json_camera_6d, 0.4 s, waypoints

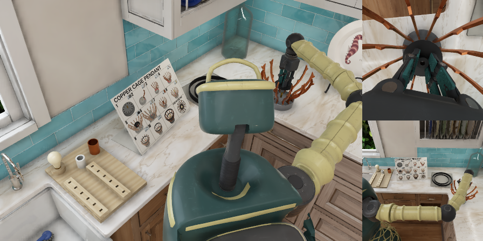R 546 -206 1749, -2 75 66, -47 -59 66, 24. Base. Camera 1143, 1 -75 -66
{"arm": {"position": [0.546, -0.206, 1.749], "rotation": [-0.883, 0.299, -0.363, -0.470, -0.586, 0.660], "gripper": 0.024}, "base": [0.000, 0.000, 0.000]}

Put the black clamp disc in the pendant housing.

{"arm": {"position": [0.551, -0.175, 1.774], "rotation": [-0.883, 0.299, -0.362, -0.469, -0.589, 0.658], "gripper": 0.000}, "base": [0.000, 0.000, 0.000]}
